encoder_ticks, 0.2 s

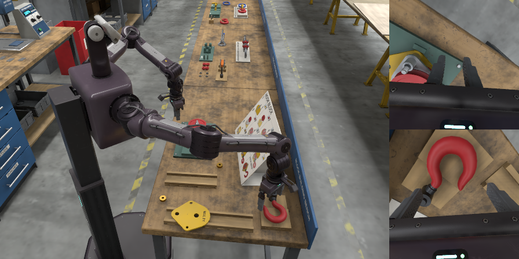R joints 105 69 -127 63 -71 15 -12, 462 -586 945, 0 1 -100, -99 -12 0, 110. L joints 108 31 -126 105 -61 8 -32, 461 148 940, 0 0 -100, 23 97 0, 30. Torso joints 790. Base. Camera -241 -1112 1920, 44 67 -60, 83 -55 -1
3243,2833,606,2767,1235,2220,1912,110,3275,2404,612,3238,1360,2138,1678,30,790,0,0,2048

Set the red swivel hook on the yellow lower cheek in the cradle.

3229,2815,602,2721,1241,2239,1889,110,3275,2405,612,3238,1360,2137,1678,30,790,0,0,2048
